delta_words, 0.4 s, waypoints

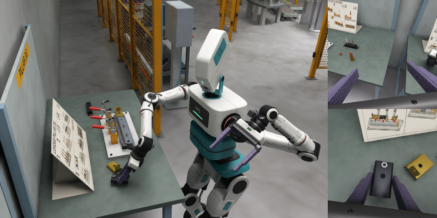R -212 1088 1214, -51 86 3, 7 0 100, 53. L 252 781 993, -71 60 -37, -57 -19 80, 128. Base. Camera 1130, 0 49 87, 100 -1 0

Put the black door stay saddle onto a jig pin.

R right 29 up 80 away 111 ccw 27 close 9 L right 0 B500500500
